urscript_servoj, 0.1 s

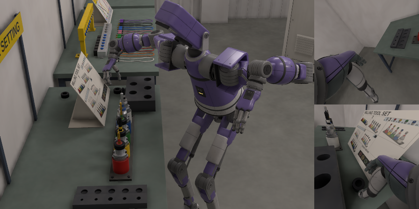R joints 131 132 -113 69 132 -78 -63, 108 -606 68, 0 41 -91, 100 0 0, 63, tips 15 8 124, 24 86 125, 6 86 125, -10 40 66. L joints 104 117 -47 128 98 -74 27, 335 429 322, 0 0 -100, -99 -17 0, 96, tips 15 12 123, 21 -106 124, 4 -106 125, -13 -107 122. Torso joints 385. Base. Camera 1569 1148 1217, -62 -60 -50, -69 73 -1
servoj([2.2903, 2.2987, -1.9641, 1.2103, 2.3035, -1.3613, -1.1056]) # right
rq_move(86) # right
set_thumb([0.015, 0.008, 0.124]) # right
set_index([0.024, 0.086, 0.125]) # right
set_middle([0.006, 0.086, 0.125]) # right
set_ring([-0.010, 0.040, 0.066]) # right
servoj([1.8088, 2.0460, -0.8237, 2.2294, 1.7039, -1.2861, 0.4646]) # left
rq_move(0) # left
set_thumb([0.015, 0.012, 0.123]) # left
set_index([0.021, -0.106, 0.124]) # left
set_middle([0.004, -0.106, 0.125]) # left
set_ring([-0.013, -0.107, 0.122]) # left
set_torso([0.385])
set_base([0.000, 0.000, 0.0000])

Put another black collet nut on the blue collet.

servoj([2.2970, 2.3020, -1.9741, 1.2148, 2.3009, -1.3540, -1.1074]) # right
set_ring([-0.010, 0.040, 0.065]) # right
set_base([0.000, 0.000, 0.0004])
